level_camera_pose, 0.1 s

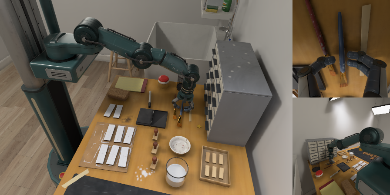R 184 735 739, -8 100 3, 97 9 -24, 21, tips 0 -18 108, 10 17 109, -10 17 109. Camera 746, 0 66 75, 100 0 0
R546684435492600503597509476021t500500500i500500500m500500500

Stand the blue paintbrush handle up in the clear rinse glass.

R546684435492600503597508476021
